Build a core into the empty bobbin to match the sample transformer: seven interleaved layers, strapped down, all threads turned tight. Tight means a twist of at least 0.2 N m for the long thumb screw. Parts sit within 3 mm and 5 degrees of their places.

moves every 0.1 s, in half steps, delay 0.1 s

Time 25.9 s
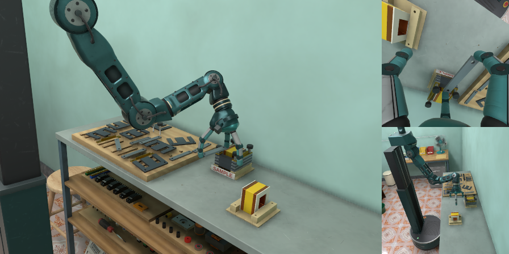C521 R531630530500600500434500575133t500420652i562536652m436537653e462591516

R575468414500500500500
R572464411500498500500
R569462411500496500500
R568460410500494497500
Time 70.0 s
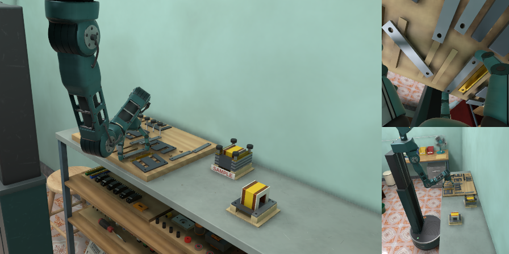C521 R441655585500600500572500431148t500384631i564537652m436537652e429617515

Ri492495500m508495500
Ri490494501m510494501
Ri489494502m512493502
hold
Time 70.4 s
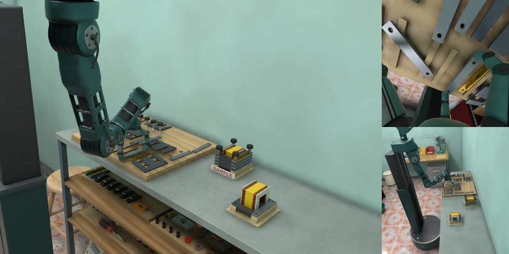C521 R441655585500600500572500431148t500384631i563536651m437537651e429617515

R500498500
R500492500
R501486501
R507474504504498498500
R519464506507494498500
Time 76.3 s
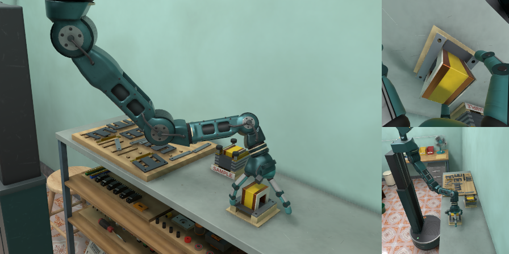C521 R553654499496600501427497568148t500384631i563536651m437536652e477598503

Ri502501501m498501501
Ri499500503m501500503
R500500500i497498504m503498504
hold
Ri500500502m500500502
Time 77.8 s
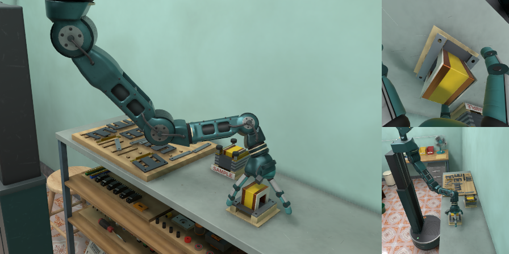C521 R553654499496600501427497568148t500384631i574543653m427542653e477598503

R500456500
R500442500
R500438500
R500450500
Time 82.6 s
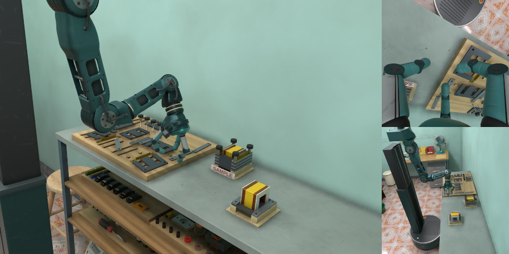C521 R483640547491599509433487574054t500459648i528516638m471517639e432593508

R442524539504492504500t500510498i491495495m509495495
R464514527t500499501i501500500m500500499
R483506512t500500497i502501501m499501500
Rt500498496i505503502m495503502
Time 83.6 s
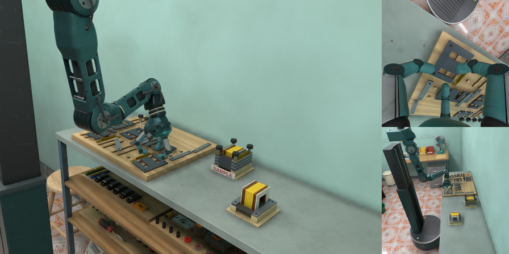C521 R470645556488599511430484569047t500468637i528516636m472516637e428593507

R500516500
R500528500
R500536500501500499500
R501540499
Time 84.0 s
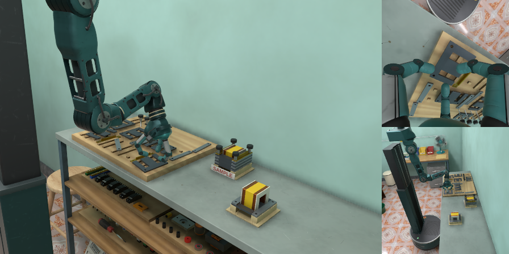C521 R470649556488599511430484569047t500468636i528516636m472516637e428593507

R501538499
R500530500
R500522500
R500512500
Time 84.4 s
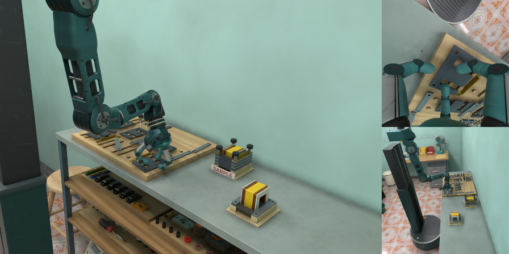C521 R470657556489599511430484569047t500468636i528516636m472516637e428593507

R500506500
hold
hold
Rt500502500i498499500m503498500
Rt500504500i496498500m505497500
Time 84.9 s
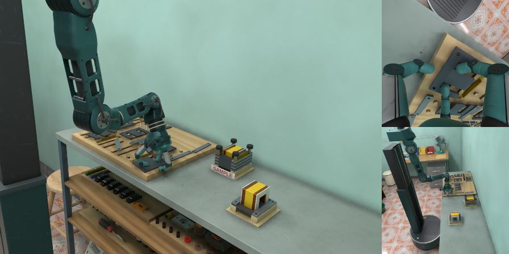C521 R470658556489599511430484569047t500468636i528516636m472516637e428593507

hold
Rt500505500i496498500m500500499
Rt500505500i501500500m500500499
hold
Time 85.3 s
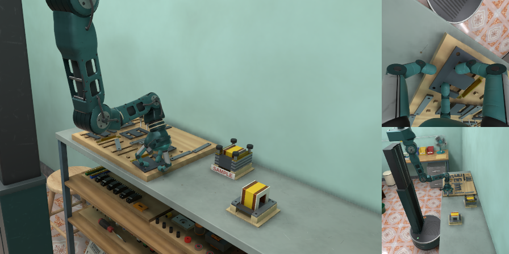C521 R470658556489599511430484569041t500473636i526515637m475515637e428593507

Ri501500500
Rt500502501
Rt500502500
Rt500502500
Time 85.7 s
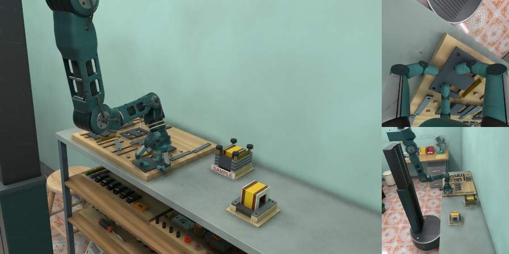C521 R470658556489599511430484569039t500477636i526515637m474515636e428593507

Rt500502500
Rt500502500
hold
Rt500502500
hold
Rt500502500
hold
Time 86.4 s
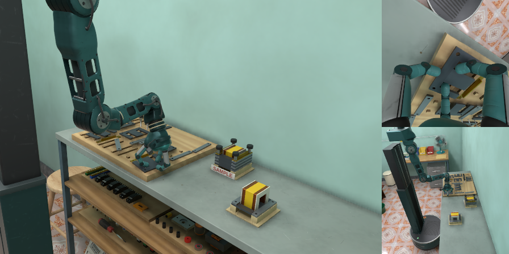C521 R470658556489599511430484569036t500481637i526515637m474515636e428593507

Rt500497500i499499500
Rt500500498i495497497m505497497
Ri494497497
Rt500502498m506497497
Rt500502499i493496497m507496497
Rt500502499
Rt500502499i492495496m508495496
Rt500503499m509495496
Ri490494495m510494495
Rt500504498
Ri489494494m511494494
Rt500505497i488493493m512493493
Rm513493493
R500494500t500506497i487492493
R500486500t500506496i486492492m514492492
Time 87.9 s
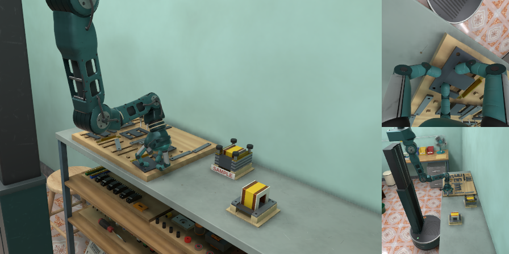C521 R470658556489599511430484569035t500482635i526515637m474515636e428593507

R504474498t500506496i485492491m515492491
R511462491500502500500i485491490m516491490
R530458476499506499500t500506497i484491490
R552458461497508500500i483491489m517490489
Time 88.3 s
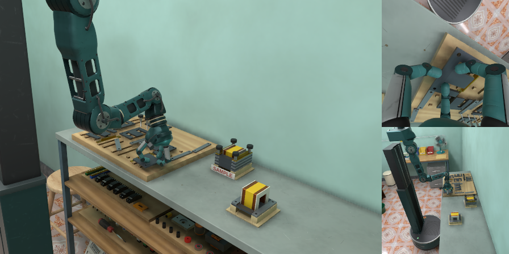C521 R471652555489599511430485570034t500483634i526515637m474515637e427593506

R574460446497512500500t500507496i482490488
R590464436497514500500m518490488
R598466430496512499500i481490487m519489487
R601468427496512499500
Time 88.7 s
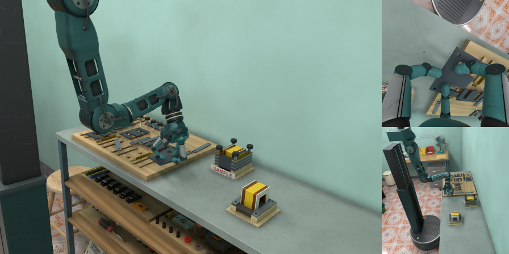C521 R488645543490599510437486576034t500483634i526515637m474515637e432593507

R601468427496510496500t500508495i480489486m520489486
R599466426496506496500i479489485m521489485
R598466427497504497500t500509495i478488485m522488485
R599466429497502497500
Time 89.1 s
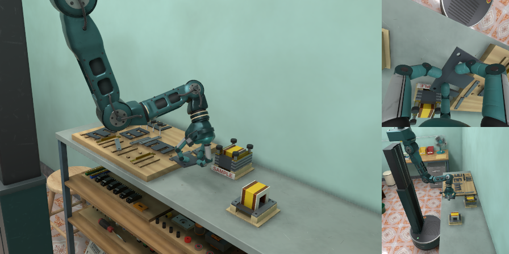C521 R509638527492599508441489580034t500483634i526515637m474515637e443590508

R601466427496500496500t500510494i477488484m523488484
R601466427496496496500i477487482m523487482
R601466427498494496500
R599466429498494496500t500511493i476487482m524487482
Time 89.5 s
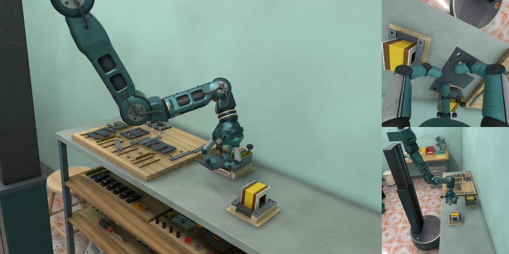C521 R530631511493600506440491580034t500483634i526515637m474515637e458585507

R599466429497492494500
R599466429497490494500
R599466429498488496500
R598466430498488496500
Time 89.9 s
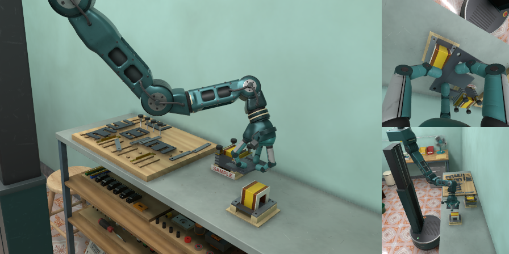C521 R551625496495600504435494576034t500483634i526515637m474515637e475575502

R588468437498488496500i476487481m524487481
R576472448498488496500i476487481m524487481
R554478463498490496500i476487481m524487481
R533484479i476488481m525487481
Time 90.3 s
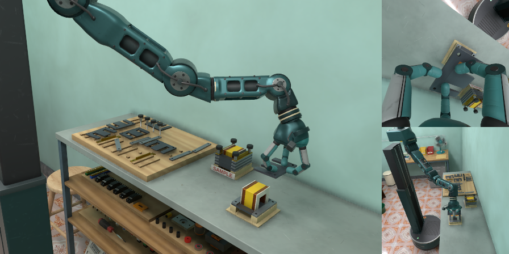C521 R569619482496600502429496570034t500483634i526515637m474515637e491558496

R514492494i476488481m525488481
Ri476488481m525488481
Ri475488481m525488481
Ri475488481m525488481
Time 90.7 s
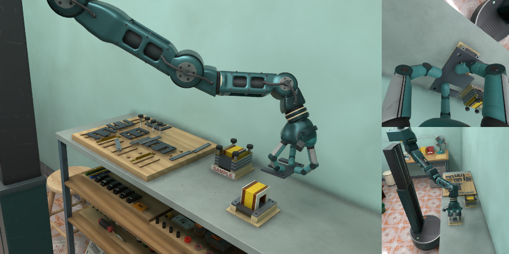C521 R572618481497600502428497569034t500483634i526515637m474515637e495551494

Rt500510494i475488481m525488481
Ri475488481m525488481
R500500500i475488481m525488481
R500510500i475488481m525488481e500512500
R499524501i475488481m525488481e499528499
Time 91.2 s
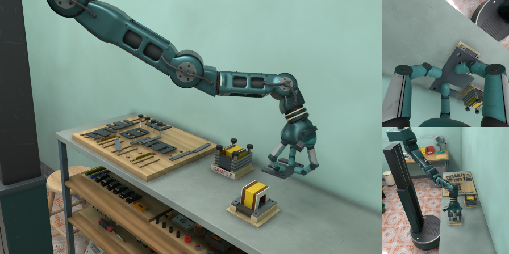C521 R572619481498600502428497569034t500483634i526515637m474515637e495551494

R499538501i475488481m525488481e499540499
R500546500i475488481m525488481e501540499
R500552500i475488481m525488481e501540499
R500548500i475488481m525488481e501540499
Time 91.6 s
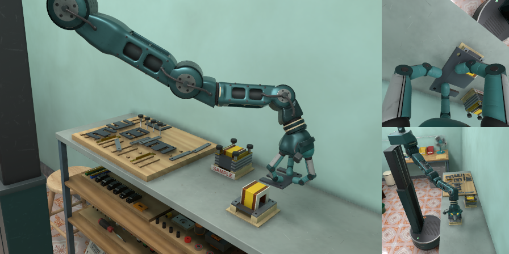C521 R572628481498600502428497569034t500483634i526515637m474515637e495559494

R500542500i475488481m525488481e501542499
R500538500i475488481m525488481e499544499
R500540500i475488481m525488481e499544499
R500542500i475488481m525488481e500544500
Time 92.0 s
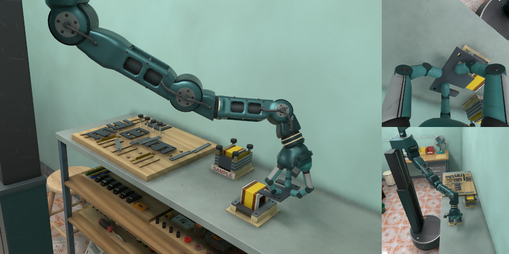C521 R572638481498600502428497569034t500483634i526515637m474515637e495568494

R500546500i475488481m525488481e500544500
R500544500t500510495i475488481m525488481e499546499
R499542501i475488481m525488481e499546499
R499536501i475489481m525488481e499546499
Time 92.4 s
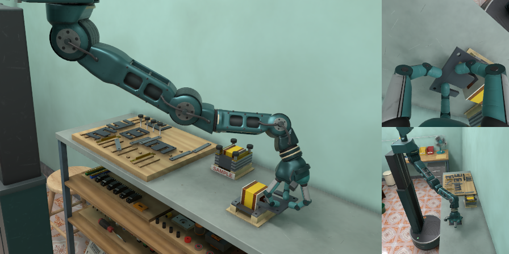C521 R572648481498600502428497569034t500483634i526515637m474515637e496578494

R499528501t500510494i475489481m525489481e497546500
R500514500i475489481m525489481e499528499
Ri475489481m525489481e499508499
Ri475489481m525489481
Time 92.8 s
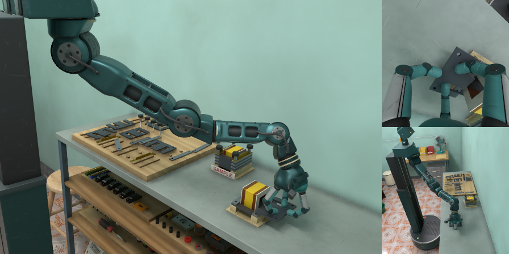C521 R572653481498600502428497569034t500483635i526515637m474515637e495587494

Ri475489481m525489481
Ri475489481m526489481
Ri475489481m526489481
Ri475489480m526489480
Ri475489480m526489480
Ri474489480m526489480
Ri474489480m526489480
Ri474489480m526489480
Ri474489480m526489480
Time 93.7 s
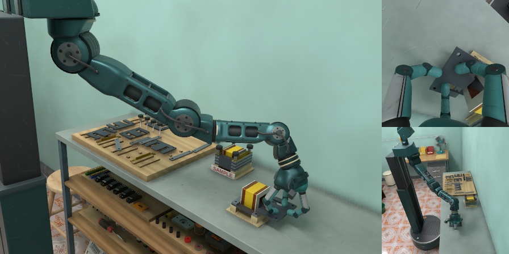C521 R572653481498600502428497569034t500483635i526515637m474515637e495586494

Ri474489480m526489480
R497500500501502501500i474489480m526489480
R496502499501506501500i474489480m526489480
R494506497503506500500i474489480m526489480
R493508502504504501500i474489480m526489480
R492510506503500503500i474489480m526489480
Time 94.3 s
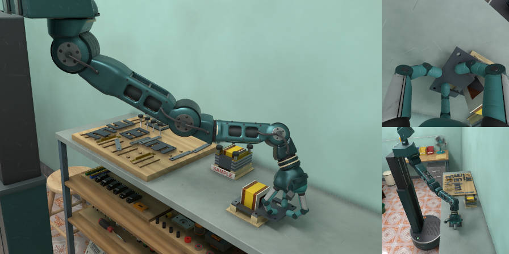C521 R572654481498600503430496571034t500483635i526515637m474515637e495586494

R495506509501494501500i474489480m526489480
R493504513501492501500t500509495i474489480m526489480
R492500514i474489480m526489480
R492498512500498500500i474489480m526489480
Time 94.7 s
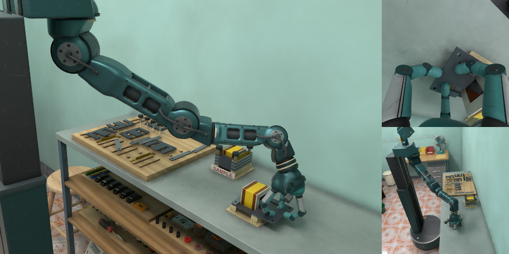C521 R570656482496600505428494570034t500483635i526515637m474515637e494588494

R492500506500498500500i474489480m526489480
Ri474489480m526489480
Ri474489480m526489480
Ri474489480m526489480
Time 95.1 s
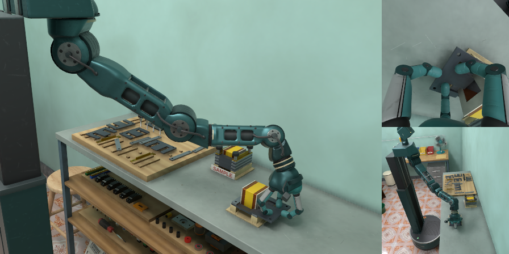C521 R569656484496600505427494569034t500483635i526515637m474515637e492591495

Ri474489480m526489480
Ri474489480m526489480
R499496501i474489480m526489480
R494496503i474489480m526489480
R490498507i474489480m526489480
R486500512i474489480m526489480
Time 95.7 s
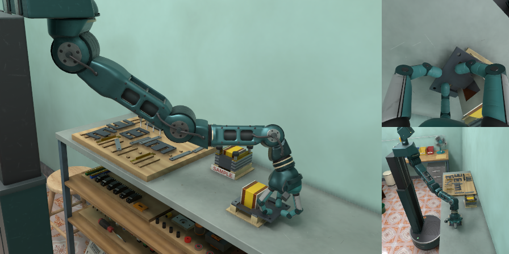C521 R568656485496600505428494569034t500483635i526515637m474515637e492592495

R485498513i474489480m526489480
R484498515i474489480m526489480
R486498512i474489480m526489480
R490498507i474489480m526489480
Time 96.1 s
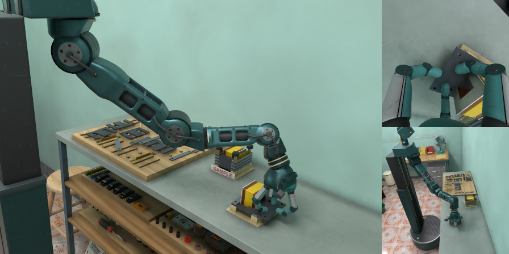C521 R565656487496600505427494569034t500483635i526515637m474515637e489596497

R496498504i474489480m526489480
Ri474489479m526489480
Ri474489480m526489480
Ri474489480m526489480
Rt500508496i476489482m524488482
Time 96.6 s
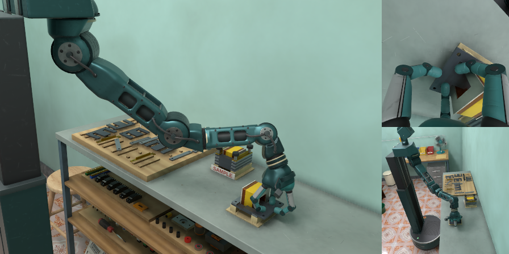C521 R565656488496600505427494569034t500483635i526515637m474515637e488597497

Rt500504498i486495493m514495493
Rt500499500i499500500m501500500
Ri501500500m499500500
Rt500498500i502501500m498501500
Rt500497500i503502500m497502500
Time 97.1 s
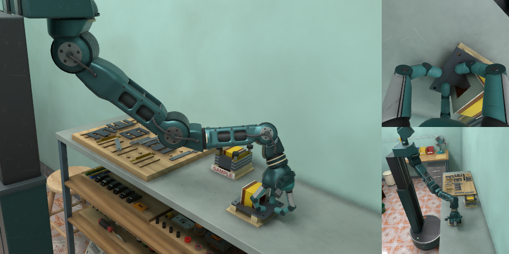C521 R565656488496600505427494568034t500483635i526515637m474515637e488597497

Rt500493501
Rt500491501i500500499m500500499
Ri498499499m502499499
Rt500495500i497498499m503498499
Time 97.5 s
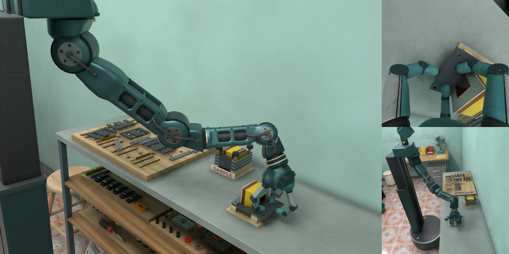C521 R565656488496600505427494568043t500475636i528516637m472516637e488597497

Rt500498501
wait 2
R499498499
R500494500
R503490497499500499500
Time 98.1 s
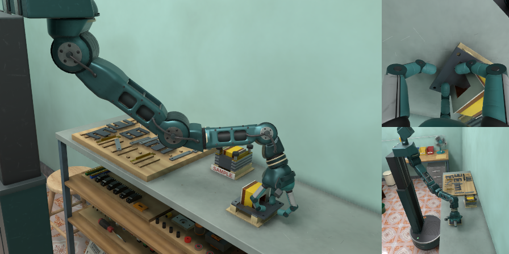C521 R565656488496600505427494568042t500472637i526515636m474515636e488597497

R508486491497500497500
R516488482496500496500t500499500
R525494476494500495500
R527502474496500496500
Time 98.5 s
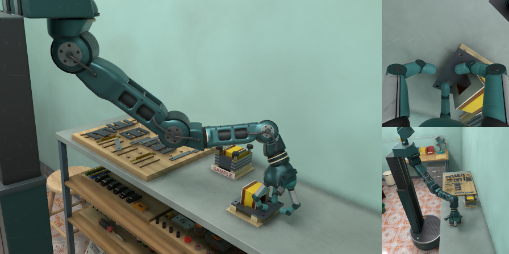C521 R566654486498600503427496569041t500471637i525515636m475515636e489596497

R526510475497500497500
R518512484
R507514493
R496512504
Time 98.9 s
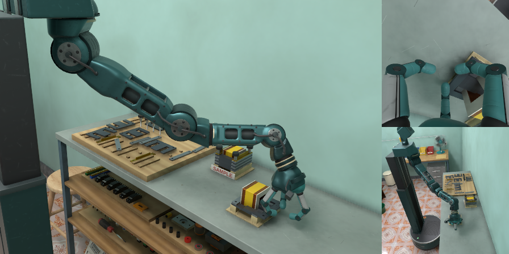C521 R572655481500600500427499569042t500471637i525515636m475515636e493590495

R488508513
R479504519
R477502522
R478502521
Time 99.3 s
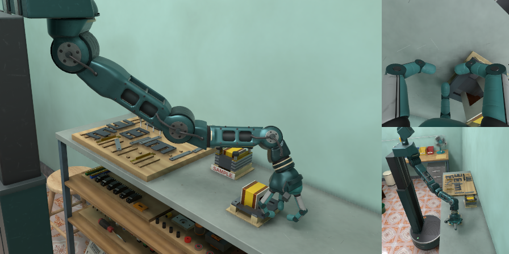C521 R570657483500600500427500569041t500471637i525514636m475514636e491593496

R484502518
R490502510m500500501
R495502506
hold
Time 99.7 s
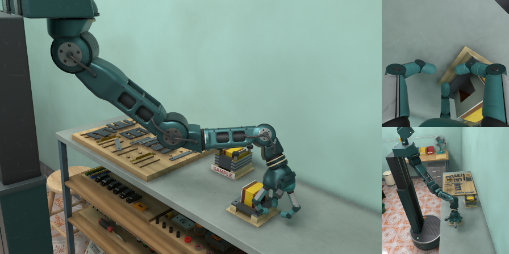C521 R566657486500600500427500569041t500471637i525514636m475514636e487598498

Ri501500501
Rm499501501
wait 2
R501500499
R504496496m498501501
R511484497
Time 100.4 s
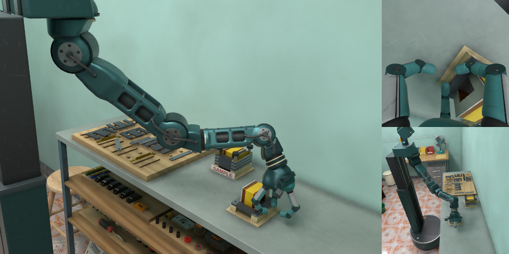C521 R566657487500600501427500569041t500471637i525514637m475514637e487598498

R519468504499498501500m499500500
R526448522499492504500
R530434544500488506500m501500499
R525430570500484508500
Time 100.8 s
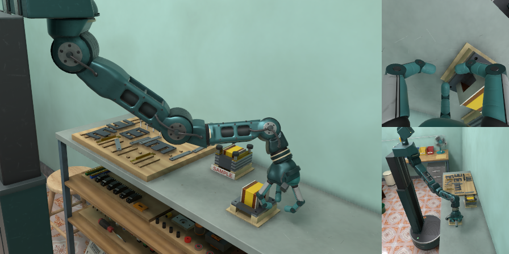C521 R569651488498600500426499567042t500471637i525515637m474515637e491593499

R513436589500482508500
R488450598500482506500
R460466599500486500500
R431484592500490497500
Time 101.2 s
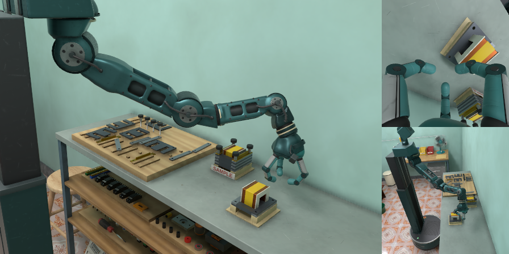C521 R572637505493600500418495557042t500471637i525515637m475515636e496584507

R414494587501492496500
R404502583501496496500
R402504581501500496500
R410502585501504496500
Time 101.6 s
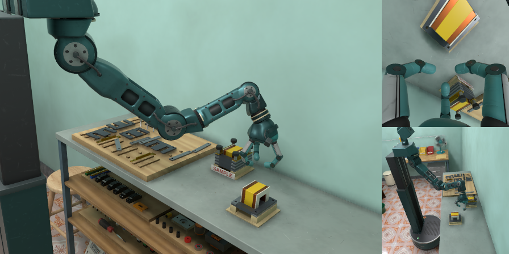C521 R555635524497600500415498552042t500471637i525515637m475515636e482600516

R421494593500508497500
R437486603501512499500
R450484612500514500500
R459486618500514503500
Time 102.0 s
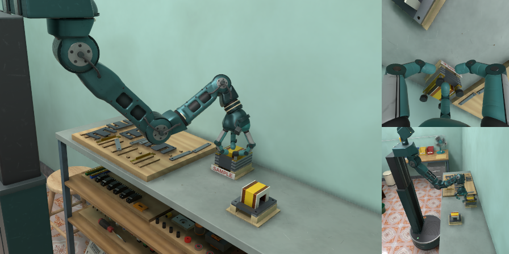C521 R538634544501600500417501556042t500471637i525515637m475515636e472606525

R462490620500512503500
R456498618501508501500
R449506614501504499500
R445510612
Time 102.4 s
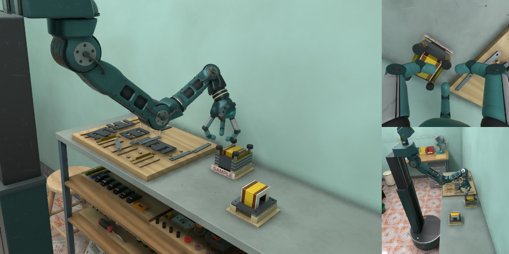C521 R529632569500600500423500563042t500471637i525515637m475515636e470599540

R446506611
R454502605501496501500
R464496595501494501500
R476494570501494501500
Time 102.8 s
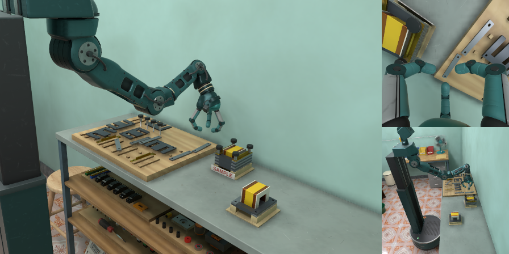C521 R518633593501600500422500563042t500471637i525515637m475515636e465591553

R485494546
R494496521
hold
hold
